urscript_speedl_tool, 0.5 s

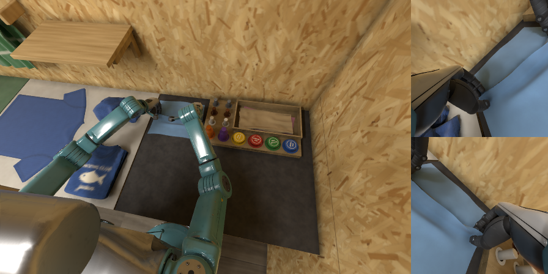R -87 762 516, 0 100 2, 20 -2 98, 10, tips 15 30 124, 22 53 126, 4 57 126. L -291 763 555, 0 100 2, -19 2 -98, 19, tips 15 -27 124, 21 -63 125, 4 -60 125. Base. Camera 781, -5 88 48, 100 6 0

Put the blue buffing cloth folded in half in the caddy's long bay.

speedl(in_tool([0.000, 0.000, 0.000, 0.00, 0.00, 0.00]), a=5) # right
rq_move(255) # right
set_thumb([0.000, 0.015, 0.002]) # right
set_index([0.000, -0.008, -0.001]) # right
set_middle([0.000, -0.017, 0.002]) # right
speedl(in_tool([0.000, 0.000, 0.000, 0.00, 0.00, 0.00]), a=5) # left
rq_move(245) # left
set_thumb([0.001, -0.011, 0.000]) # left
set_index([0.000, 0.012, 0.000]) # left
set_middle([0.000, 0.015, 0.000]) # left
set_base([0.000, 0.000, 0.000])
